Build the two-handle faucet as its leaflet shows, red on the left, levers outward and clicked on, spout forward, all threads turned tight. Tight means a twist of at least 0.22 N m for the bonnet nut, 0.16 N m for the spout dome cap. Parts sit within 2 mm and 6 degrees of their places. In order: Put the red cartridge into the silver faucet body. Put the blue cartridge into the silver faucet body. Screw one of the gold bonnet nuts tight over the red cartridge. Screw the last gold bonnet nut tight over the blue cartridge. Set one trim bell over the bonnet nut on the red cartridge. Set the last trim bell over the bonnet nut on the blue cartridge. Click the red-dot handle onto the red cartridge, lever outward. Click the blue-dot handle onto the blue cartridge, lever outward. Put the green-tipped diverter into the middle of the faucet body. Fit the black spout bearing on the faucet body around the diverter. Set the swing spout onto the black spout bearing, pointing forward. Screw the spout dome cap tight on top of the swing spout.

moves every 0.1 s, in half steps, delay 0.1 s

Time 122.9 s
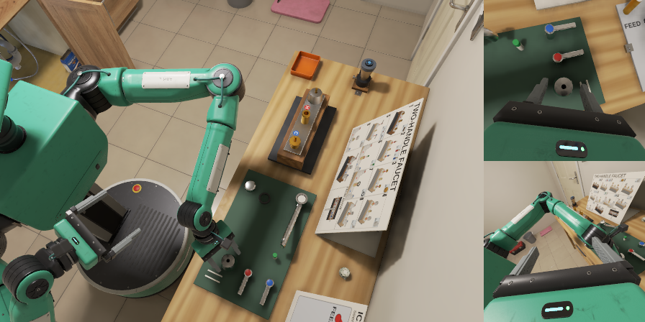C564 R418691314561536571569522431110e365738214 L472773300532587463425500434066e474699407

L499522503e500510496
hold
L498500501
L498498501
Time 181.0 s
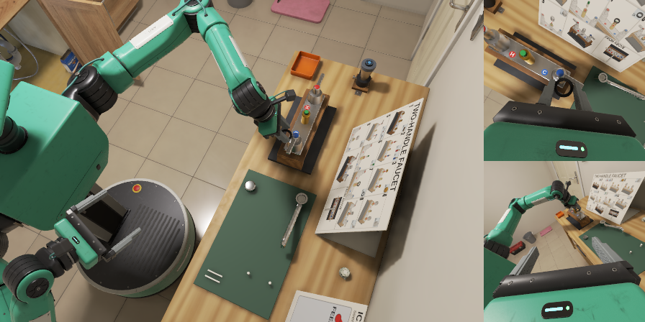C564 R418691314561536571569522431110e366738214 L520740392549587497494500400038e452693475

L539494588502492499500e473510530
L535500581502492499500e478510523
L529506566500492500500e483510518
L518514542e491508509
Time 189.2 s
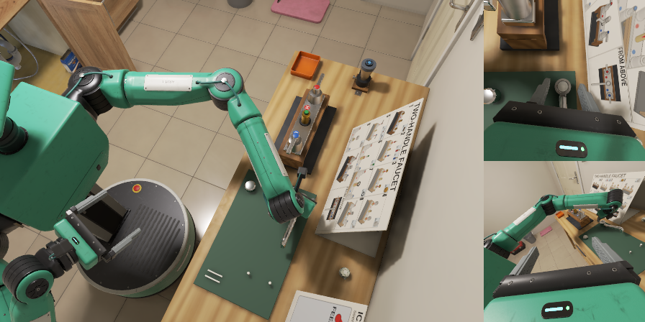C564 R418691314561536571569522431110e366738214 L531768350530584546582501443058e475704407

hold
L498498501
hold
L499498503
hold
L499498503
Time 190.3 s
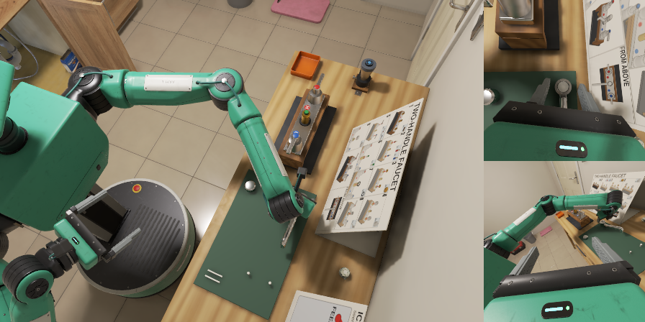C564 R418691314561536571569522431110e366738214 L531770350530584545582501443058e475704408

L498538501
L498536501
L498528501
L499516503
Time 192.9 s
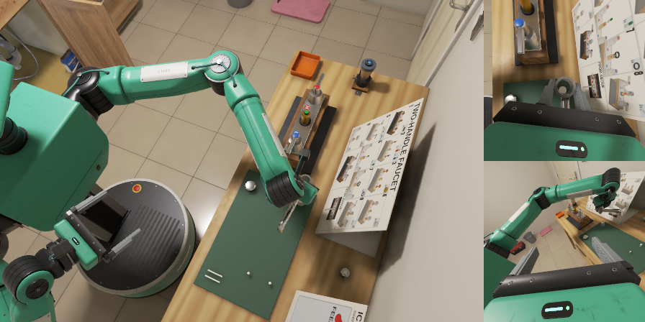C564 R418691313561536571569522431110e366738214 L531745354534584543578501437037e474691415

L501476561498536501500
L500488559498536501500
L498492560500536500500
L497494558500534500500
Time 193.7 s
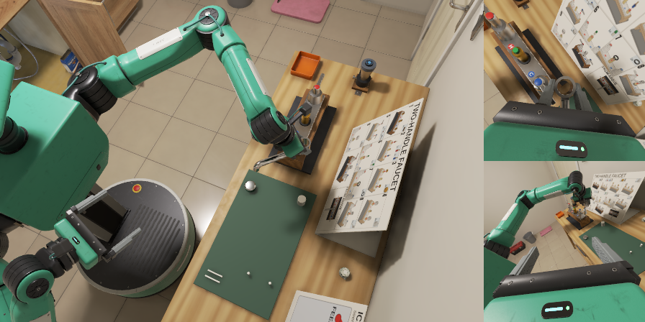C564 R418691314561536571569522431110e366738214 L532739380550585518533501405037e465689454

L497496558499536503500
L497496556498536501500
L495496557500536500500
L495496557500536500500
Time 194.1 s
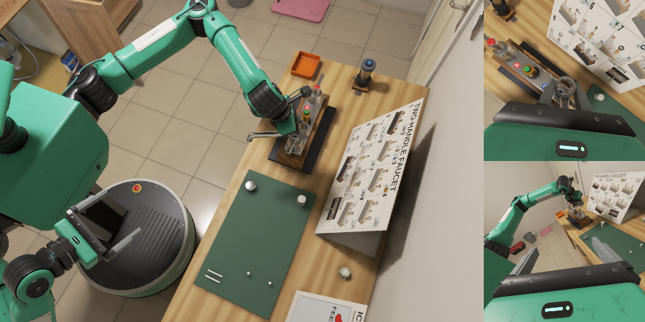C564 R418691314561536571569522431110e366738214 L531739392552585503505500400037e455693471

L495498557501536502500
L495498557501536502500
L495496557501536502500
L493498558498536501500
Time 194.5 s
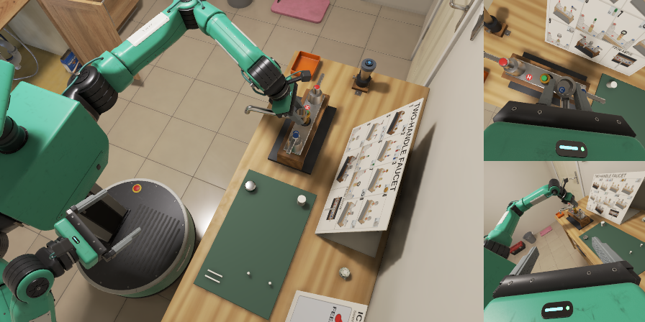C564 R418691314561536571569522431110e366738214 L531739405550586489477500403037e445697484

L492502552498532501500
L494506544501528502500
L496514530503520501500
L495518516502512499500
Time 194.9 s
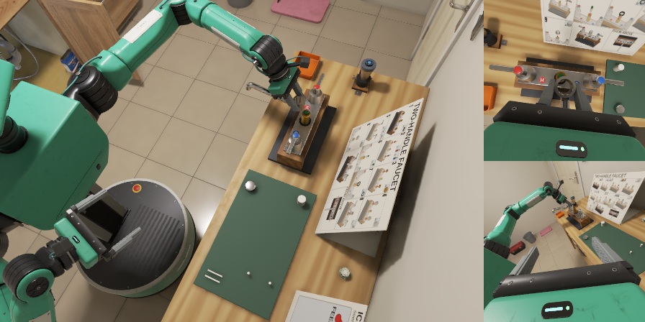C564 R418691314561536571569522431110e366738214 L530740417545586476454500411037e436700492

L495510507
hold
L497496499501500502500
hold
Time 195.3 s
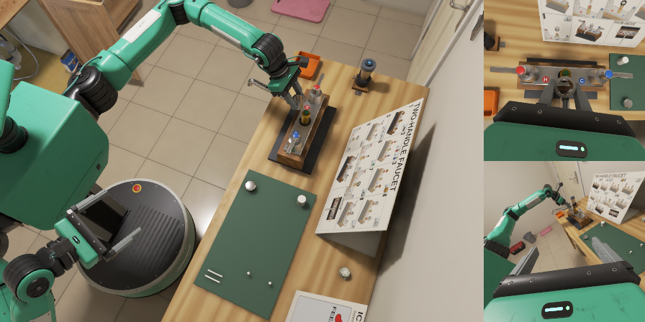C564 R418691314561536571569522431110e366738214 L530743420544586474449500414037e434701493

L498496496
L509496491e511492492
L519498485e521490484
L527504479e531488474
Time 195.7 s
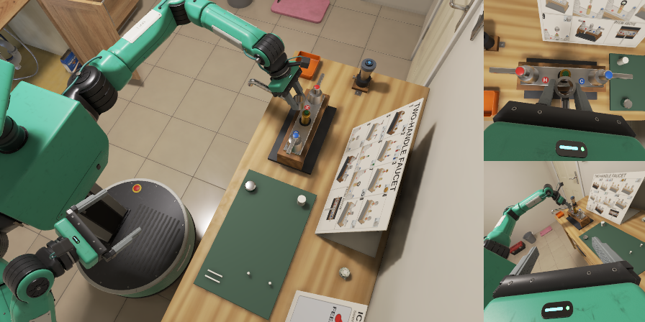C564 R418691314561536571569522431110e365738214 L531743419544586474449500414037e436700492

L529510478498500501500
L519512485
L504518495
hold
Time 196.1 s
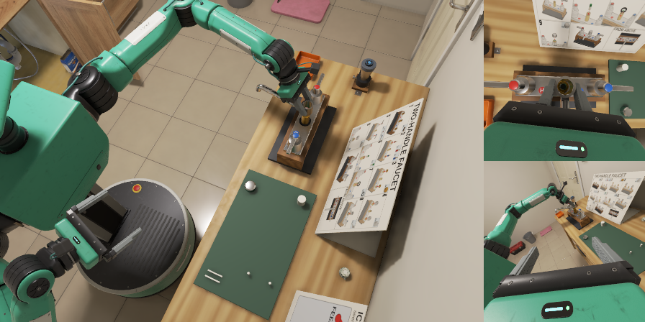C564 R418691314561536571568522431110e366738214 L537746415544586473449499414037e441699488

L496500500
hold
hold
hold
hold
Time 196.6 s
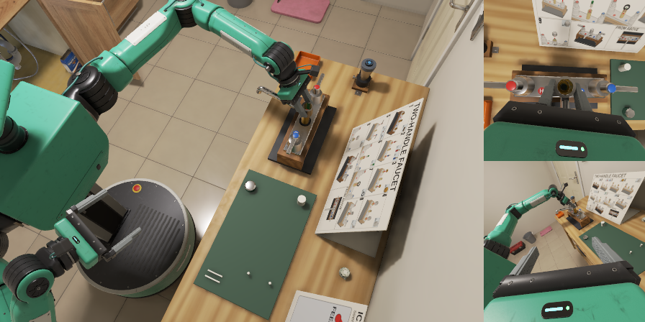C564 R418691314561536571569522431110e366738214 L537747415544586473449499414037e441700488

L496494497
hold
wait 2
L496500500
L496504500
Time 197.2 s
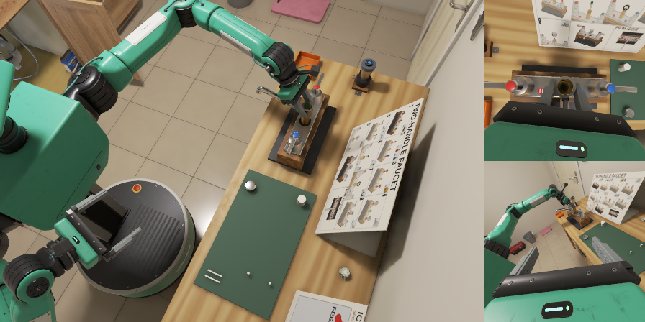C564 R418691314561536571569522431110e366738214 L537747415544586473449499414037e441699488

L497506499
L496506497
L496508497
L496508497
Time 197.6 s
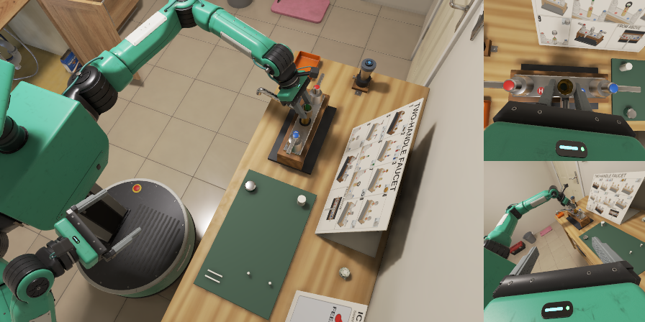C564 R418691314561536571569522431110e366738214 L537749415544586473449499414037e441700488

L496508497
L496508497
L496508497
L496506497
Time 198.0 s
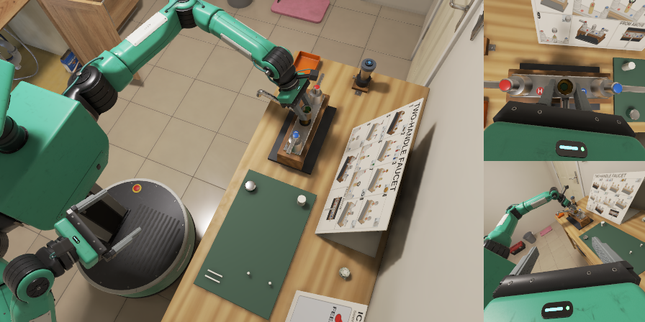C564 R418691314561536571569522431110e366738214 L537752415544586474449500414037e441700488

L496506497
L496506497
L496508497
L498510496
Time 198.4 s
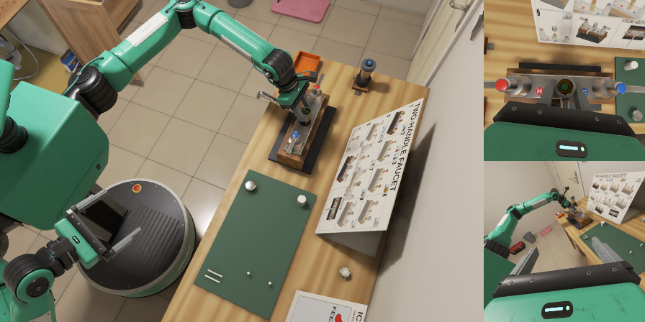C564 R418691314561536571569522431110e366738214 L537754415544586474449500414037e441701488

L498508496
L496506497
L496506497
L496508497
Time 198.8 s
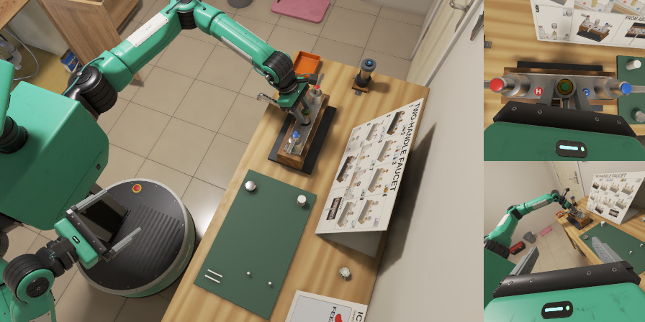C564 R418691314561536571569522431110e366738214 L537757415544586474449500414037e441702488

L498508496
L498506496
L496504497
hold
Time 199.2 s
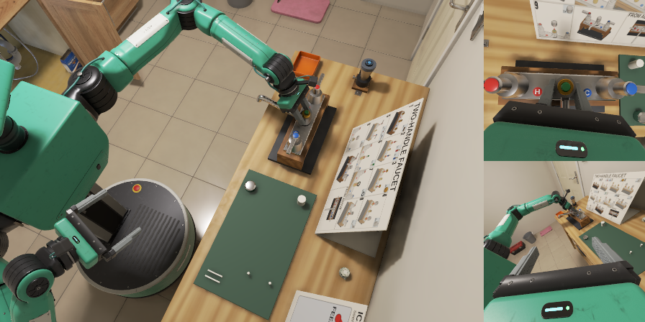C564 R418691314561536571569522431110e366738214 L537759415544586474449500414037e441702488

hold
hold
L497496499
L497496499500500500500
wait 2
L497498499500500500519
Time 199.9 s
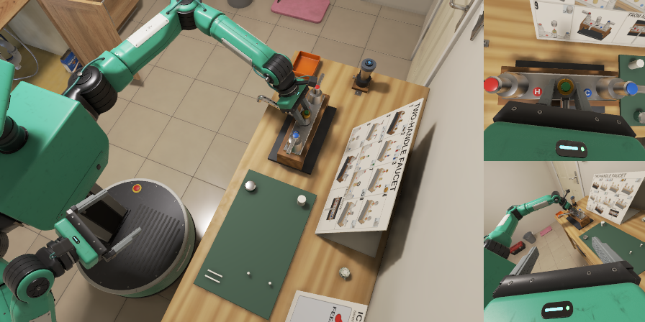C564 R418691314561536571569522431110e366738214 L537759415544586474449500414037e441702488

hold
hold
hold
L497490499
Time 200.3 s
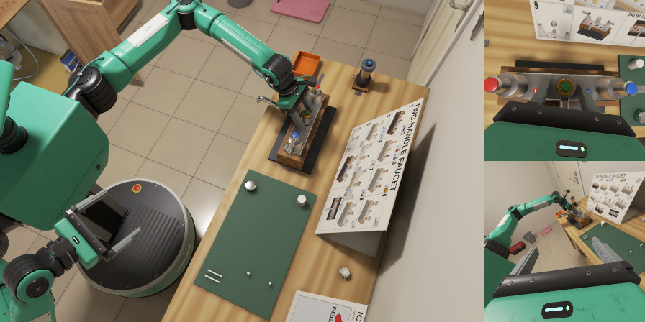C564 R418691314561536571569522431110e366738214 L537759415544586474449500414056e441702488

L496476497
L498454496
L495430496501500502500
L486420487502496504500
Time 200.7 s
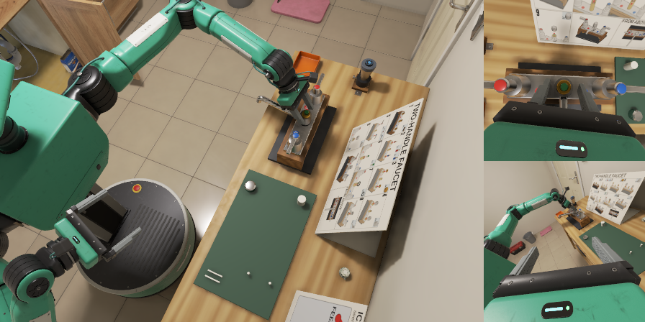C564 R418691314561536571569522431110e366738214 L537752414544586474449500414056e441701488

L465426464505488509500
L445446445509480516500
L431474428510474519500e536470462
L427500424510472522500e541472455
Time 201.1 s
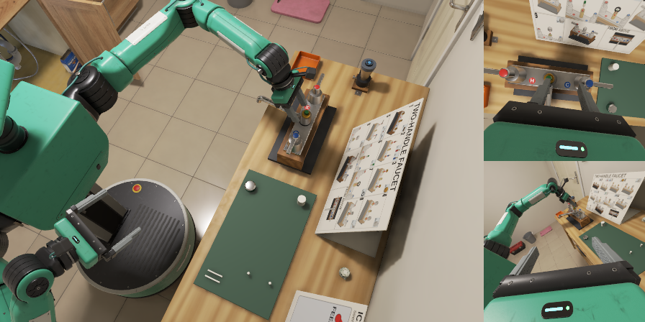C564 R418691314561536571569522431110e366738214 L528739406539590482459499409056e444697485

L425508420508472523500e545476448
L423510421506470524500
L422508419504470525500
L423508421504472525500
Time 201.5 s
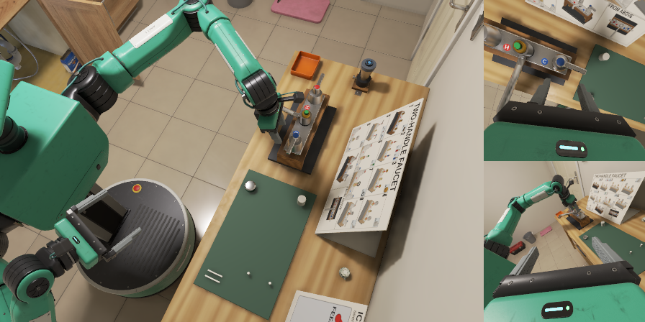C564 R418691314561536571569522431110e366738214 L512741389525597495481500402056e453692475

L423508421503472526500e542482431
L426512422502472524500e537484434
L427522424499474523500
L437544434497478520500
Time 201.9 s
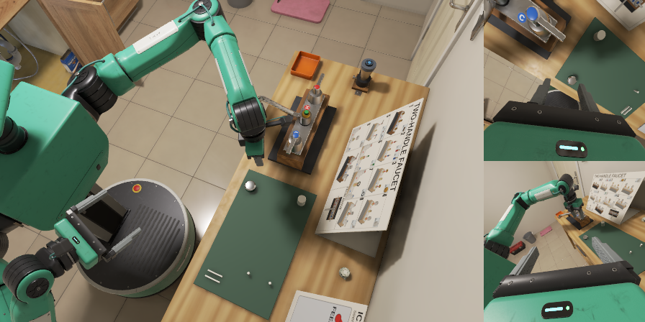C564 R418691314561536571569522431110e366738214 L496744371508600501502500400056e461688461

L462574459498486513500
L481594481499492507500
L492592493
L497576499e506530494
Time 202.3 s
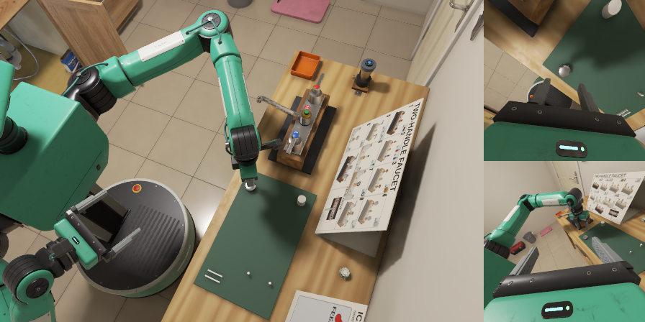C564 R418691314561536571569522431110e366738214 L488761363499600500512501401056e466694453

L498552501e504520495
L498532501e503510496
hold
hold
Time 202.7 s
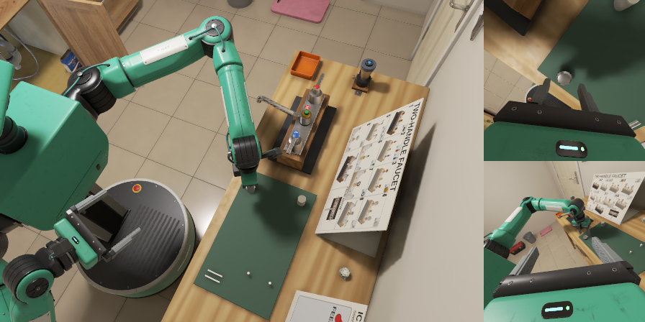C564 R418691314561536571569522431110e365738214 L488772364499600500512500401056e467698452

L498496501
hold
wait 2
L498500501
hold
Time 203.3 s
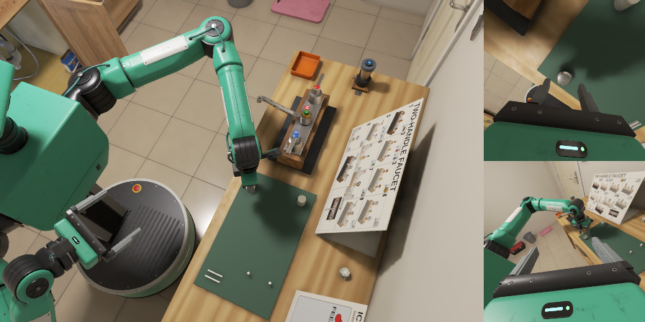C564 R418691314561536571569522431110e366738214 L488771364499600500512500401056e467699452

hold
L498510501
L498524501
L500532500
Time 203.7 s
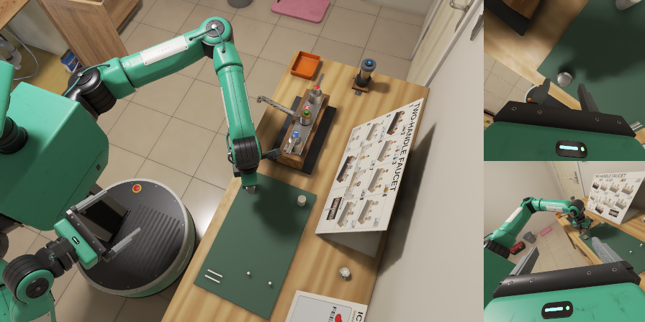C564 R418691314561536571569522431110e366738214 L488773364499600500512500401056e467699452

L500532500
L498528501
L498522501
L497512499
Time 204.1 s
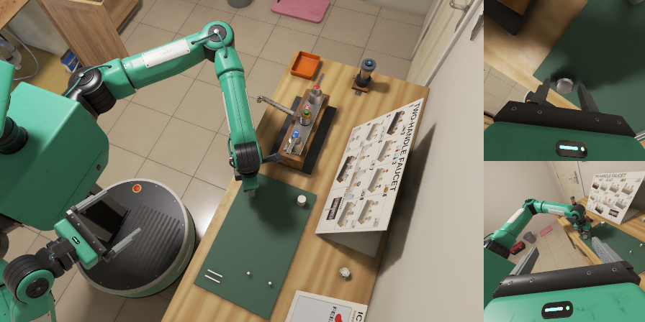C564 R418691314561536571569522431110e366738214 L488781364499600500512500401056e467702451

L497502499
hold
L498496501499500498460
L498498501499500498460
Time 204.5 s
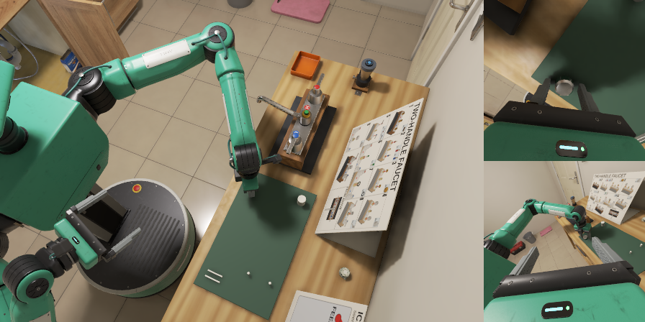C564 R418691314561536571569522431110e366738214 L488782364499600500512500401056e467703451

L498498501500500500460
L498498501500500500490
L500498500500500500490
L500498500500500500490
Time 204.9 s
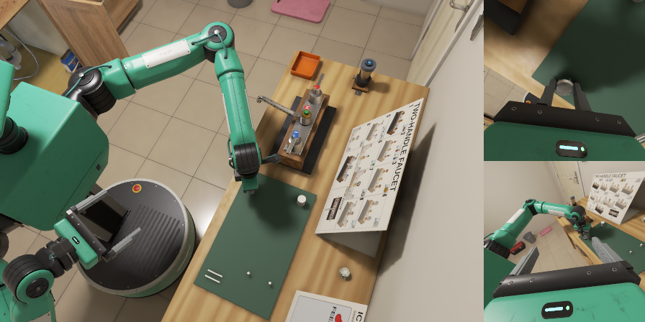C564 R418691314561536571569522431110e366738214 L488782364500600500512500401036e467703451

L497498499
hold
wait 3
L498482501
L498464501
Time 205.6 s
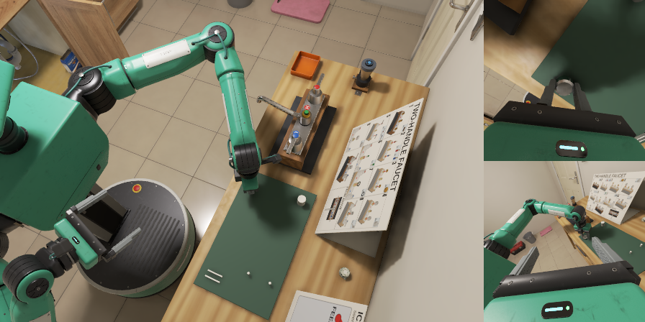C564 R418691314561536571569522431110e366738214 L488782364500600500512500401036e467703451

L498442501
L498424501
L498408501e496462502
L500402504e495458503
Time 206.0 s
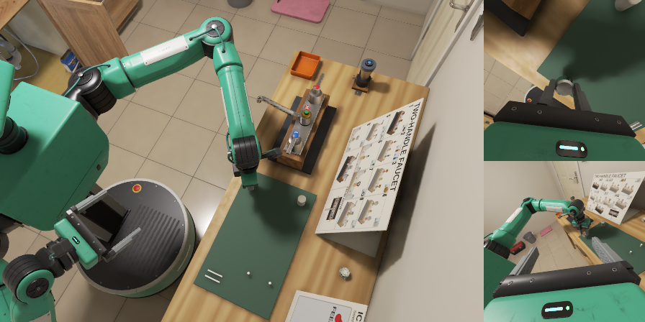C564 R418691314561536571569522431110e366738214 L488770364500600500512500401036e466699453

L508402514500496500500e492462507
L521408525500490500500e489468513
L536428542500484500500e485474519
L552448558500478500500e483488527
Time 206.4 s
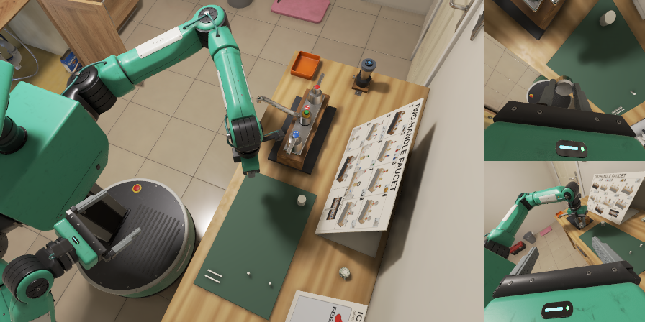C564 R418691314561536571569522431110e365738214 L491749367500600499516499401036e464690456

L561468570501474502500e485496526
L565484574502470499500
L567492573502470499500
L565492574500472500500
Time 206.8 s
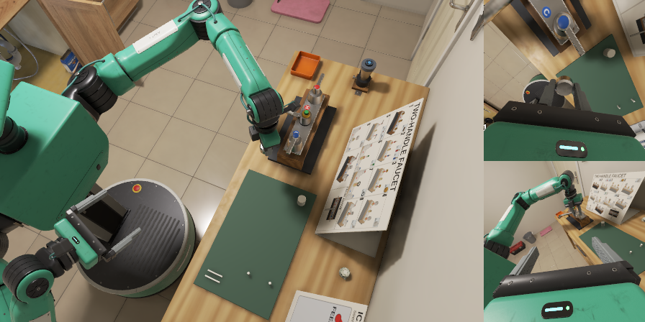C564 R418691314561536571569522431110e366738214 L504741381499600499535500406036e460689463

L566492576500470500500
L565492574502470499500
L567492573502472499500
L564492572501472497500
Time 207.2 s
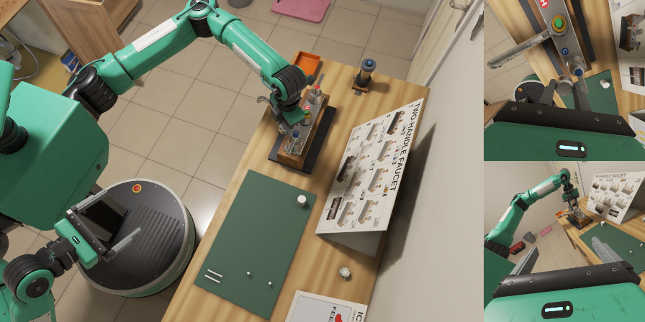C564 R418691314561536571569522431110e366738214 L519740397499600499555500416036e458690466

L557498563501474497500
L547506552499478498500e505498493
L528516530500486500500
L512518514502494499500
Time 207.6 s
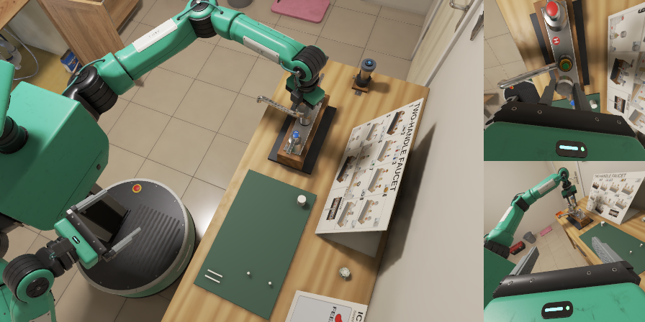C564 R418691314561536571569522431110e366738214 L533741411499600499570500429036e458691467

L503512505
L498502501
hold
hold
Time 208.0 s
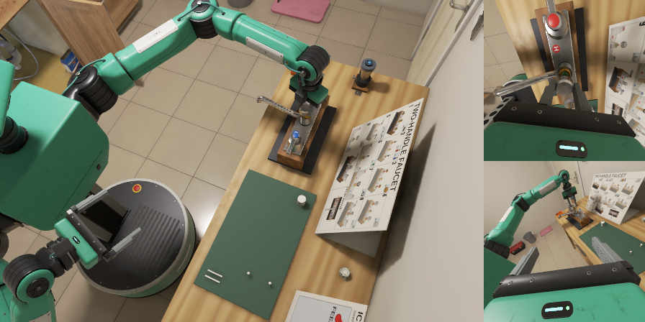C564 R418691314561536571569522431110e366738214 L535744414500600500572500431036e458692466

hold
hold
hold
L496496497
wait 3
L498498501
L502498504
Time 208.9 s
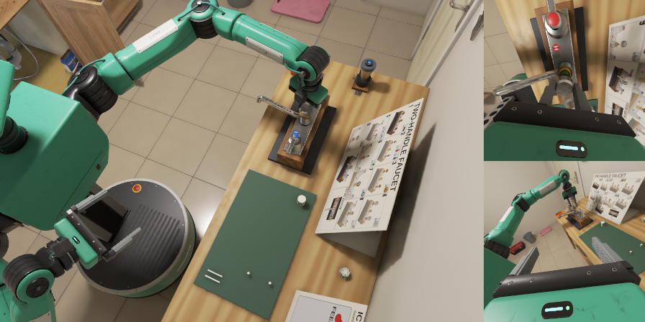C564 R418691314561536571569522431110e366738214 L535744413499600500572500430036e458691466

L504500507
L504500507
L504502507
L503504505
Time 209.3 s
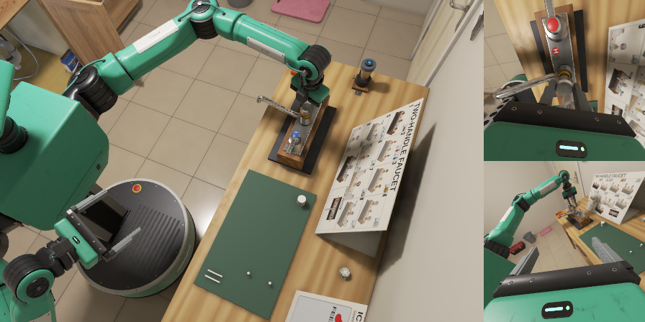C564 R418691314561536571569522431110e366738214 L536744415499600500572500430036e458692466

L499506503
L498506501
L497506499
L497506499
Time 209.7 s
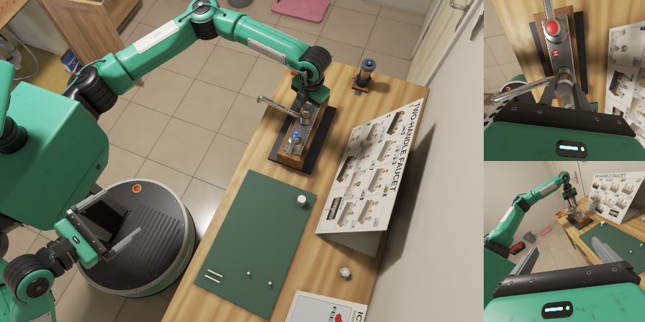C564 R418691314561536571569522431110e366738214 L537746416499600500572500430036e459693466

L497508499
L497508499
L497508499
L497508499
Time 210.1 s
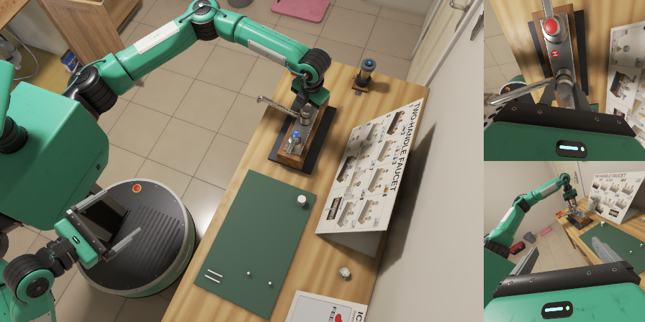C564 R418691314561536571569522431110e366738214 L537749415500600500572500430036e459693466

L497506499
hold
hold
L497500499500542500500
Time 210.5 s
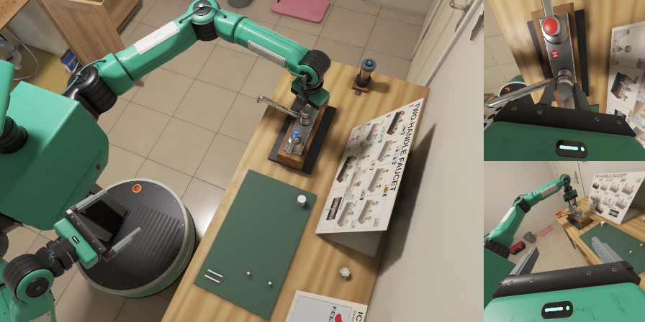C564 R418691314561536571569522431110e366738214 L536750416500600500572500431036e459694466

L497500499502586499500
L497500499502600499500
L497500499500602500500
L497500499500602500500e501500497
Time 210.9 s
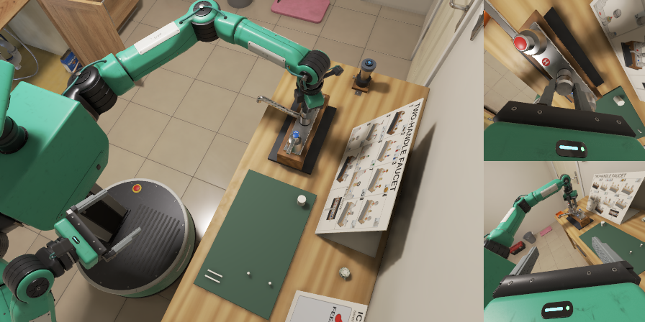C564 R418691314561536571569522431110e366738214 L537750415500600500520500402036e459695466

L496500500500602500500
L496500500500602500500
L497500499499600498500
L497500499499600498500
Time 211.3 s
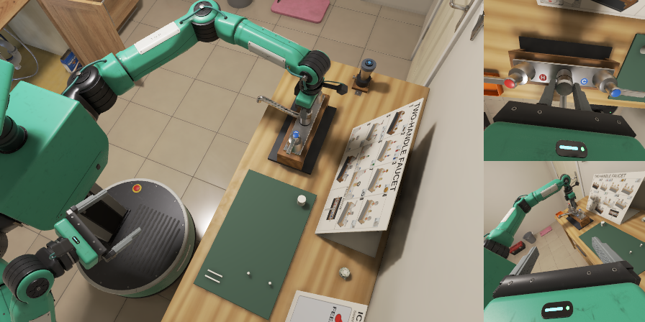C564 R418691314561536571569522431110e365738214 L536750415500600500445500416036e459695466

L498500501499600498500e501498497
L498500501502600499500
L498500501502602499500
L498500501499602498500
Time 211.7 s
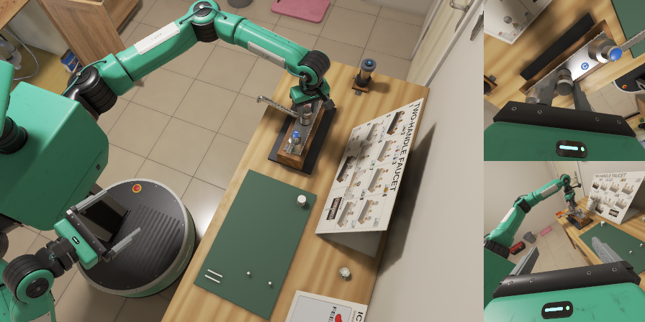C564 R418691314561536571569522431110e366738214 L536750415500600500403500478036e459695466

L498500501499602498500
L498500501501600497500
L498500501501598497500e503496496
L498500501499600498500
